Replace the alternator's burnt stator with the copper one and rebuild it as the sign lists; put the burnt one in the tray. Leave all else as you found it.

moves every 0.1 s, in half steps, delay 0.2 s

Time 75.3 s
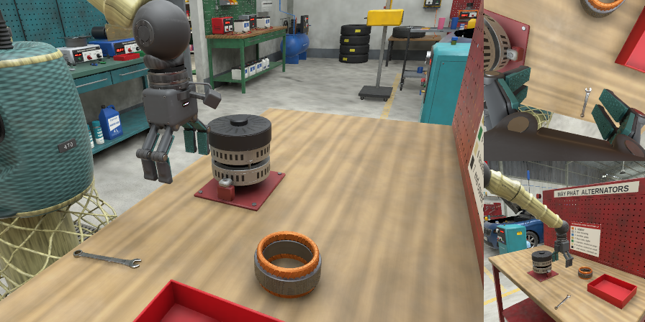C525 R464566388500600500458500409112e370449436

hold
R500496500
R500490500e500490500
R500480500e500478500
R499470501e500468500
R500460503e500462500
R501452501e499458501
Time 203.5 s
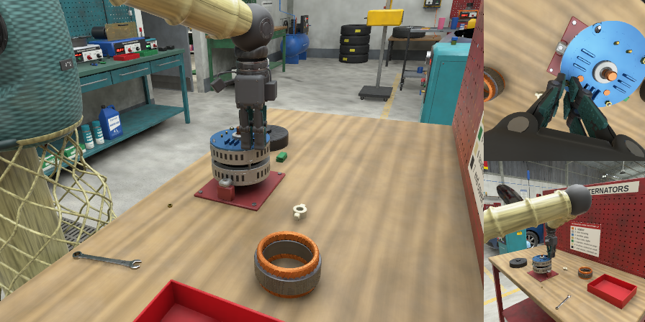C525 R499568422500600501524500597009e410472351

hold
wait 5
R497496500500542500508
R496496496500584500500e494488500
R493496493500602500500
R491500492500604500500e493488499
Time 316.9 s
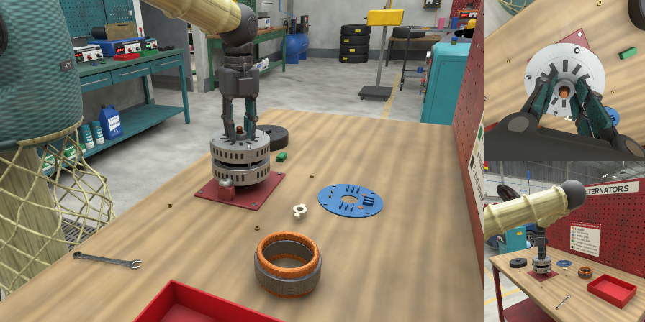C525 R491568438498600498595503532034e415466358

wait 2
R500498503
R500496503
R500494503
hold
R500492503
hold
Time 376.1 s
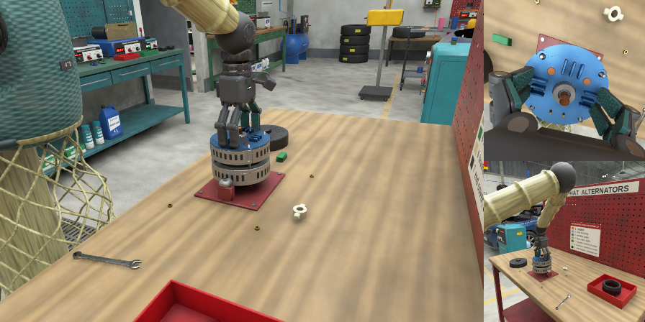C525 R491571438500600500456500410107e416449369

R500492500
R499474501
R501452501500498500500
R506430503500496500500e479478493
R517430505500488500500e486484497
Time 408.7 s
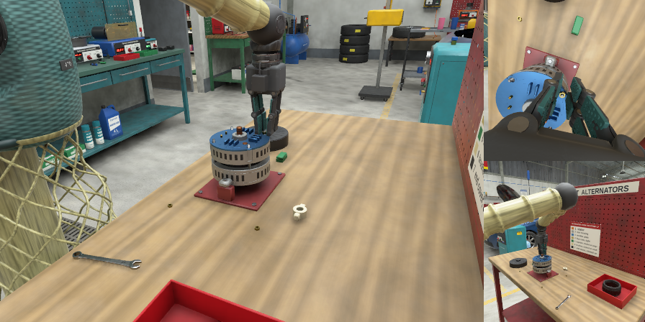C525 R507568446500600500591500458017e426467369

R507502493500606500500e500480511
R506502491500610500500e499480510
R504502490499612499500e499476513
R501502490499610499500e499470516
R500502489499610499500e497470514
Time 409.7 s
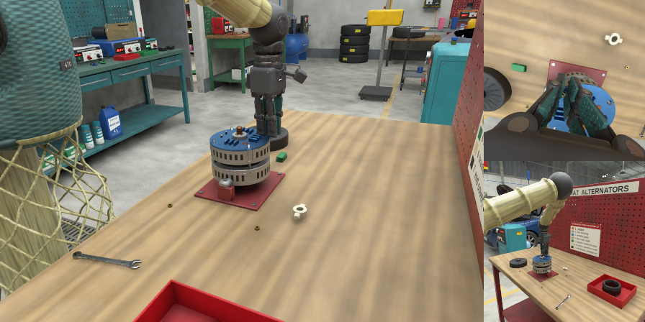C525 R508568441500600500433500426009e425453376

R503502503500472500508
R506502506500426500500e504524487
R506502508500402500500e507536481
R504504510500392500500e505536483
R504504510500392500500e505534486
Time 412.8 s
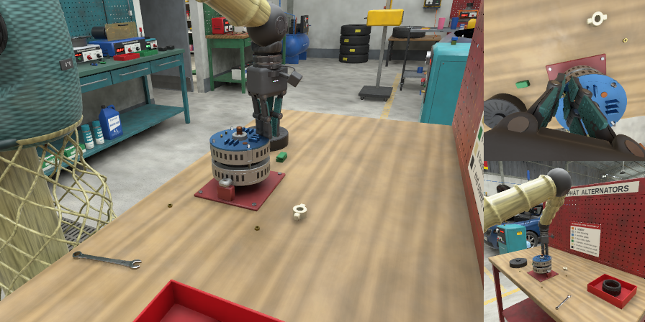C525 R507568441500600500419500442009e425453376

R507502510500396500500e505536483
R504504510499392499500e505534486
R503502511500390500500e504530487
R502502513500388500500e504530487
R497502511500390500500e503528486
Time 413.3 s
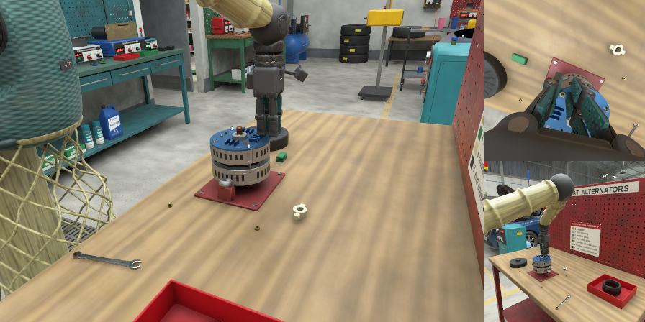C525 R509568443500600500485500401017e426460373

R497504511501390499500e501526487
R493504510500394500500e501522490
R490504507499396499500e498522487
R493504504500416500500e497520486
R496504501500458500500
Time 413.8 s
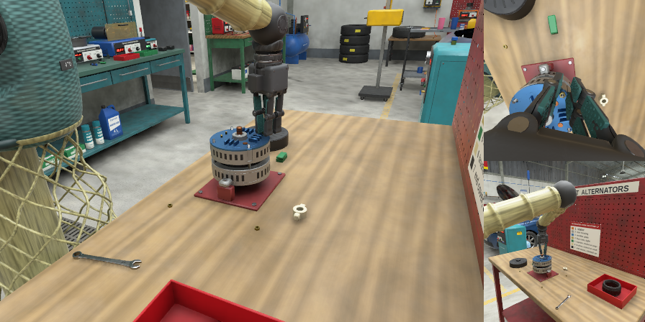C525 R508568446500600500576500435017e426466370

R501504499500506500489
R504504496499556499500
R508504494499592499500e503480514
R507502493500606500500e502484510
R506502491500610500500e500480511
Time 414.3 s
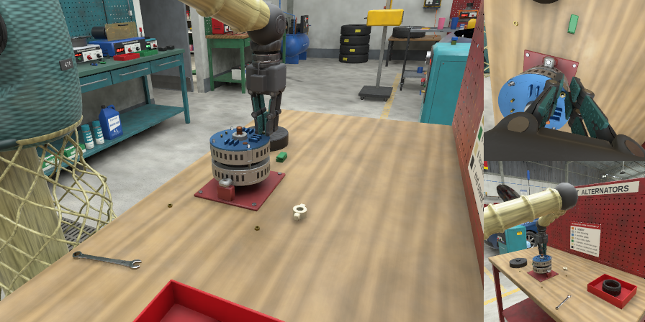C525 R508568446500600500577500436010e426465371

R504502490499610499500e499474513
R501502490499610499500e499474513
R500502489499610499500e497470514
R498502490499610499500e496468516
R496502490499608499500e496470516
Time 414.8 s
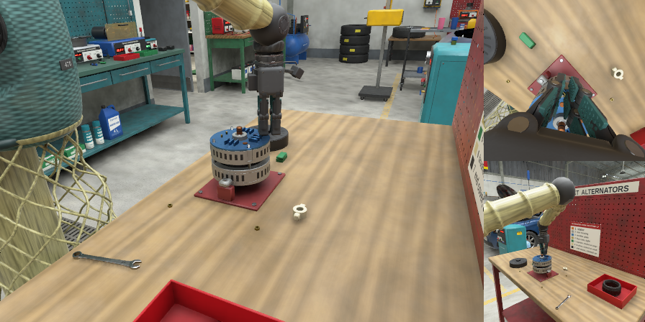C525 R509568443500600500497500400009e426461373

R494502492499600499500e496470516
R496502496500566500500
R499502499500524500510
R503502503500472500508
R506504506499426501500e506524491
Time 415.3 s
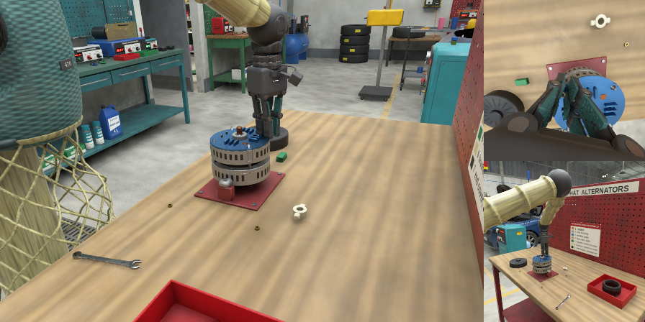C525 R507568441500600500419500441009e424453376

R506504508500400500500e507532487
R507504510500392500500e505532486
R504504510500390500500e505532486
R503504511501390499500e504530487
R497504511500390500500e501530484
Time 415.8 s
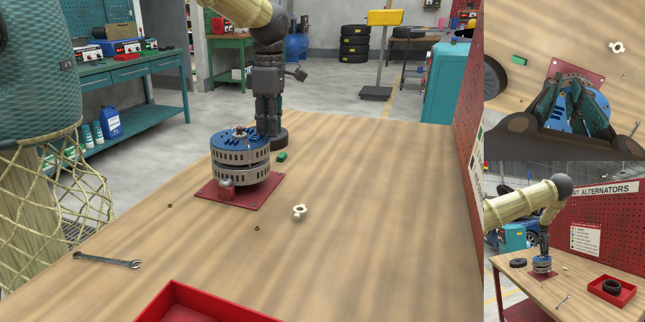C525 R509568443499600500482500402017e426460373

R496504513499390499500e501528487
R493504510500392500500e500526486
R492504506500394500500e498520487
R493504504500408500500e497520486
R494504503500448500500e498512493
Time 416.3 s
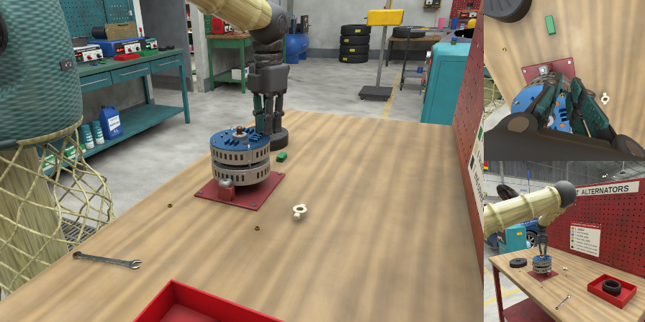C525 R508568446500600500573500432017e426466370

R500504500500496500490
R504504496499548499500e502490507
R508504494499586499500
R507504493500604500500e500482508
R506504491500610500500e499478510
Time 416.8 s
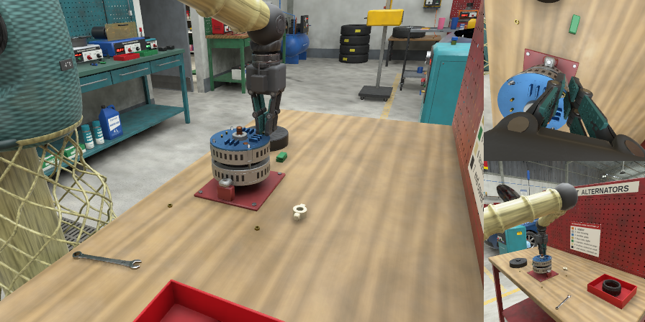C525 R508568446500600500579500439010e426466370

R504504490499612499500e499476513
R503504489499612499500e497474511
R501504490499614499500e497474511
R498504490499610499500e497470514
R496504490499608499500e495468514
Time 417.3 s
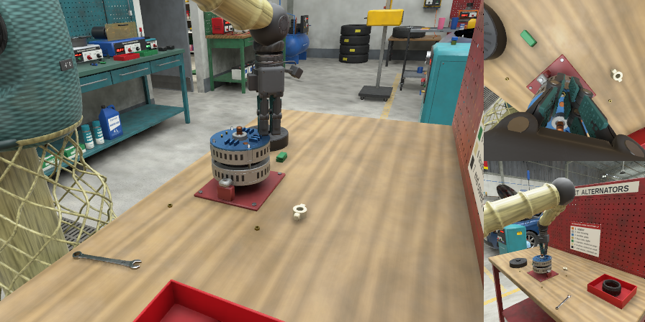C525 R509568443499600500491500400010e426460373

R494504492499606499500e496468516
R494504494500578500500e496476513
R499504499500536500500e499488507
R499504501
hold
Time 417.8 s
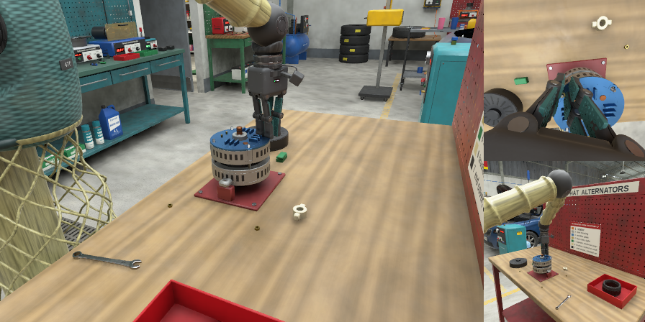C525 R508568441500600500420500440011e425453376

hold
R500500500500500500500
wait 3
R501500501500500500510
R501500501500500500507
hold
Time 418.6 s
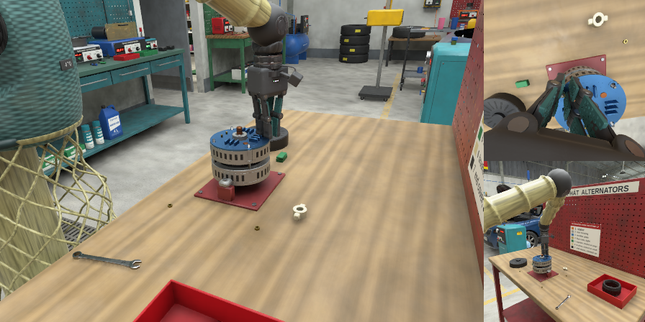C525 R508568441499600500420500441010e425453376

hold
R499498501
R499484501499502499500
R497468500
R493454499
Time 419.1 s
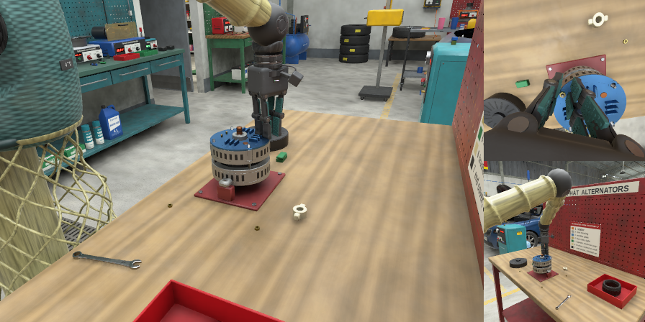C525 R508567441500600500419500441018e424452376

R487452496500498500506e477482483
R467466488500494500500e468488469
R446484476500490500500
R426494465501486501500
R413496461501482501500e435494440
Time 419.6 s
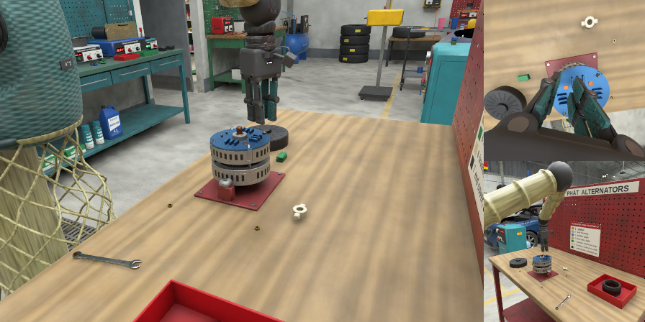C525 R501558438500600500422500438024e416447371

R407500461499482501500e431500436
R406506459499482501500e430504438
R407512458499482501500e430508438
R409520459499482501500e432516440
R414536462500482503500e442526447
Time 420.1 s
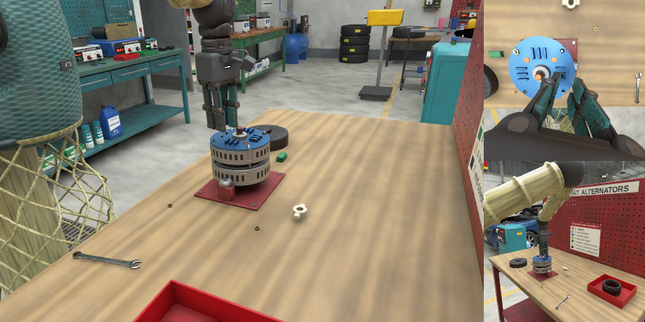C525 R476559427501600500433500426024e398447354

R422554466500484503500e452530454
R436570471499488501500e470534465
R447582477499490501500e488538475
R454586481499492501500e497538480
R462580485500492500500e501534484
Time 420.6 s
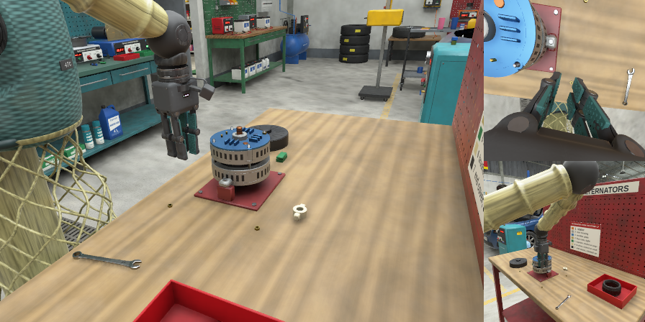C525 R458572419500600500443500418024e387453344

R473564488500494500500e504530490
R486544495
R497524500
hold
R499500501
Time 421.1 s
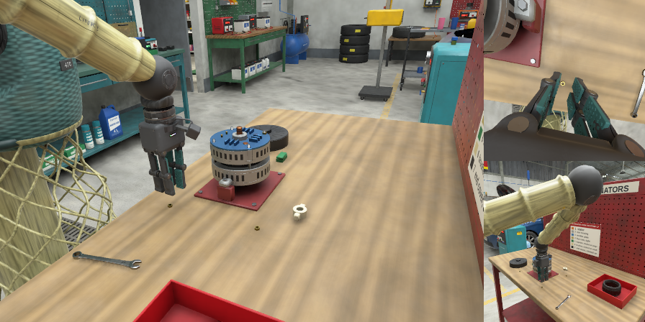C525 R451590416500600500447500415024e388462340

hold
hold
hold
hold
hold
R500498500
